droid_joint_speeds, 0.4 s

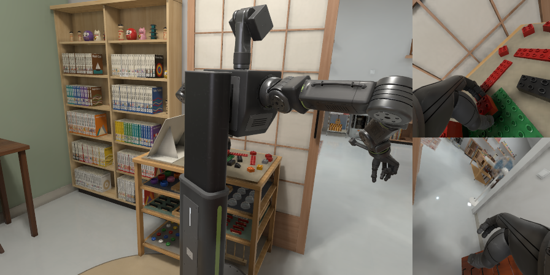R joints 30 97 -59 126 37 -42 69, 404 -399 199, 0 0 -100, 99 -17 0, 41, tips 13 12 105, 20 66 106, 5 66 105, -8 34 55, -18 33 50. L joints 16 82 -60 98 17 -35 93, 404 501 57, 1 0 -100, -87 -50 -1, 37, tips 12 -14 104, 20 -64 105, 5 -64 105, -8 -34 49, -19 -35 45. Torso joints 772. Base. Camera -644 -793 578, 55 80 -25, 83 -56 3

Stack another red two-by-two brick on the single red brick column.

[0.00, 0.00, 0.00, 0.00, 0.00, 0.00, 0.00, 0.48, 0.000, 0.000, 0.000, 0.000, 0.000, 0.000, 0.000, 0.000, 0.000, 0.000, 0.000, 0.000, 0.000, 0.000, 0.000, 0.21, 0.02, 0.11, 0.24, 0.34, -0.29, -0.37, 0.49, 0.000, 0.000, 0.000, 0.000, 0.000, 0.000, 0.000, 0.000, 0.000, 0.000, 0.001, 0.012, 0.000, 0.001, 0.006, 0.000, 0.000, 0.000, 0.000]
